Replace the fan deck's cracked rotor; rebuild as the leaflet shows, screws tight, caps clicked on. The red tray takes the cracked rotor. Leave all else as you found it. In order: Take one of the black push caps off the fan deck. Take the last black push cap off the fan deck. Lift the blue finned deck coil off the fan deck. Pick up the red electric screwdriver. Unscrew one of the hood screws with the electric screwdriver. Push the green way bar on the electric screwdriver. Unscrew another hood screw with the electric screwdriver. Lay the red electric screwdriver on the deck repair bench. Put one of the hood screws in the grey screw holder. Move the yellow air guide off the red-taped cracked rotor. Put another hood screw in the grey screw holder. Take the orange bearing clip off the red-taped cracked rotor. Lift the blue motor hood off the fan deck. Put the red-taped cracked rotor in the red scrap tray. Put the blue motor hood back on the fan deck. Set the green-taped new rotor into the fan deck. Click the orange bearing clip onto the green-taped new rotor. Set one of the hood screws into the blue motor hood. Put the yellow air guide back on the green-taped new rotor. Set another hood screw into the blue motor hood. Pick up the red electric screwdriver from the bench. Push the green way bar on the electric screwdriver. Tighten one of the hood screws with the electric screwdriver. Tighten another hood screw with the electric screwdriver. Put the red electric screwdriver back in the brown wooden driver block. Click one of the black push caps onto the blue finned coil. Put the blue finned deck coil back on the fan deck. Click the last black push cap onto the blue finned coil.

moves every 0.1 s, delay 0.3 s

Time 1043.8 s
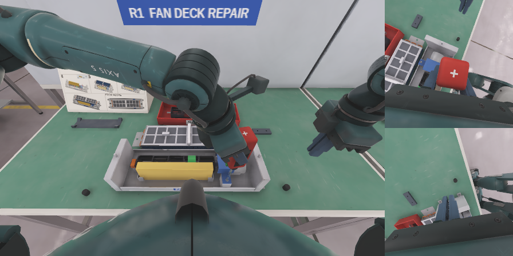C547 R579580304499600500483500402004e633531251 L527573298548588508516500401042e427513308 E500547

hold
hold
hold
hold
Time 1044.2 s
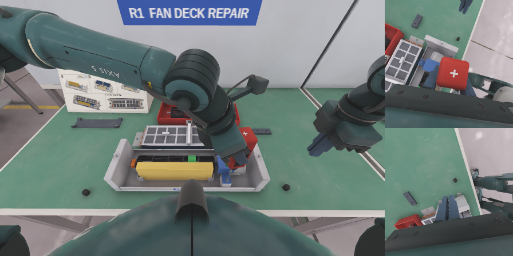C547 R579580304499600500483500402004e633531251 L527573298548588508516500401042e427513308 E500547

hold
hold
hold
L500504501
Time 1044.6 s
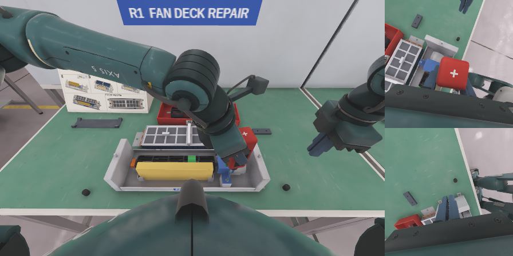C547 R579580304499600500483500402004e633531251 L527573298548588508516500401042e427513308 E500547

hold
hold
L501504501
hold
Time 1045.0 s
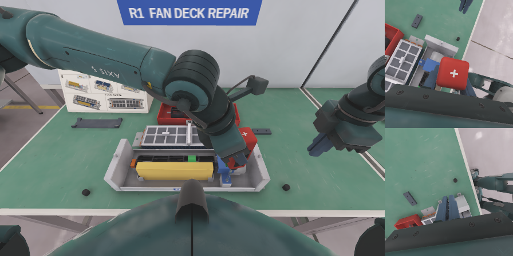C547 R579580304499600500483500402004e633531251 L527573298548587508516500401042e427513308 E500547

hold
hold
hold
hold
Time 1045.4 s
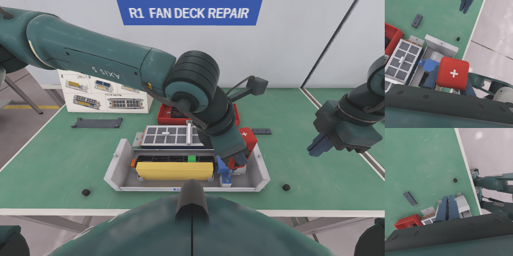C547 R579580304499600500483500402004e633531251 L527573298548587508517499401042e427513308 E500547

hold
L500504501
hold
hold
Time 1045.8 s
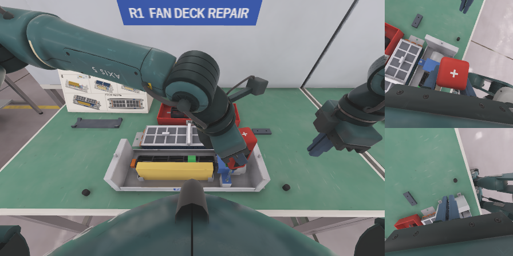C547 R579580304499600500483500402004e633531251 L527573298548588508518499402042e427513308 E500547

hold
L500504500
hold
hold
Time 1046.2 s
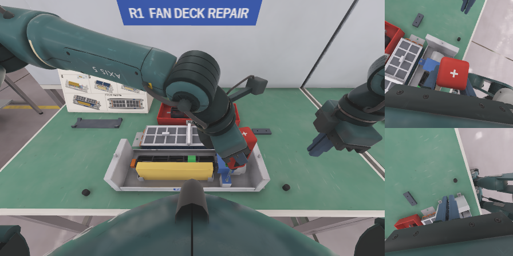C547 R579580304499600500483500402004e633531251 L527573298548588508519499402042e427513308 E500547

hold
hold
hold
L501505500
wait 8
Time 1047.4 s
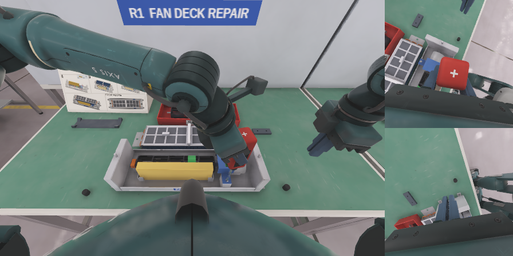C547 R579580304499600500483500402004e633531251 L527573298548587508517499402042e427513308 E500547

L501506501
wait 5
L500503501501500500500
L500501501501499500500
L500499501501498500500
L500497500501498500500
L500495500501498500500
L500494500
L500495500
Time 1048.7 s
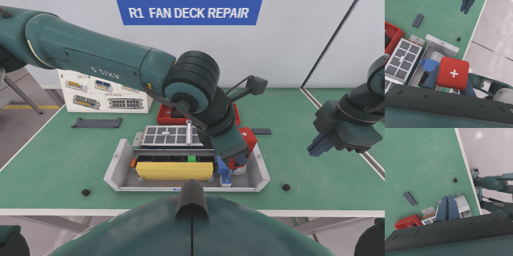C547 R579580304499600500483500402004e633531251 L527573298548588509520499402042e427513308 E500547

R500500500 L500496500
L500497500
hold
hold
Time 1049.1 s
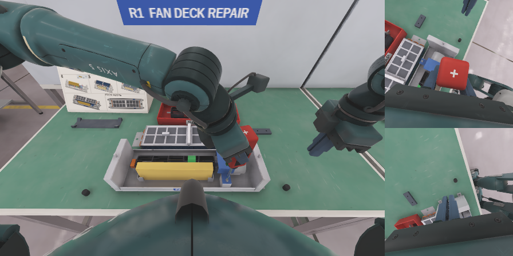C547 R579580304499600500483500402004e633531251 L527571298547587510521500402042e428512307 E500547

L500496500
L500492500
L500484500
L500475502500499499500
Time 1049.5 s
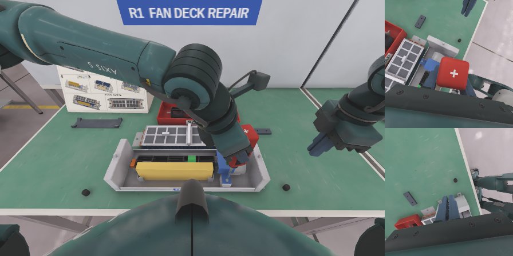C547 R579580304499600500483500402004e633531251 L527570298547587510521500402042e427511307 E500547

L500468508500498499500e496486493
L500466515500497500500e497486493
L500476526500496500500e498495497
L500491536500495500500e499503501
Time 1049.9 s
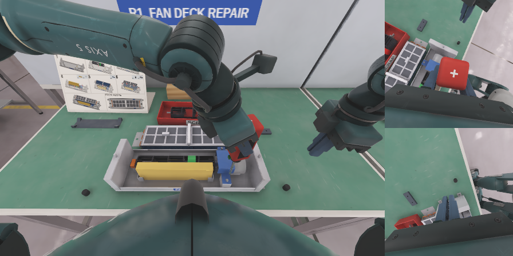C547 R579580304499600500483500402004e633531251 L527561299548587511522500403042e426507305 E500547

L501506542500493500500e501509504
L501515543501493500500e503512506
L501519535501494499500e503513506
L500519526500495499500e503512505
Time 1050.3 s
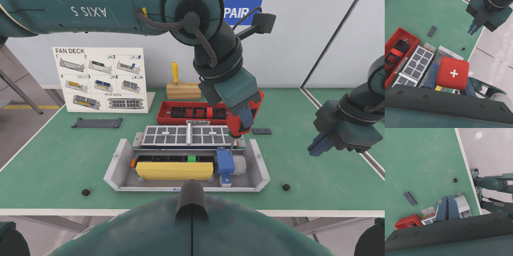C547 R579580304499600500483500402004e633531251 L527556314546588514530500405042e426507305 E500547

L500515514e502508503
L500510506
L500504501
hold
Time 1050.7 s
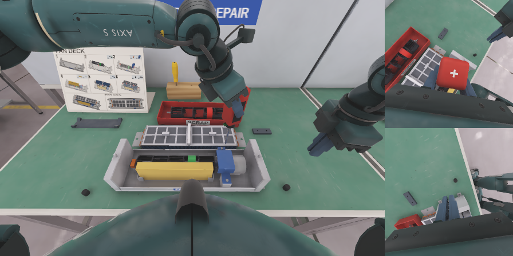C547 R579580303499600500483500402004e633531251 L527564326546587517536500407042e427512307 E500547

hold
hold
hold
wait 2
L499502501
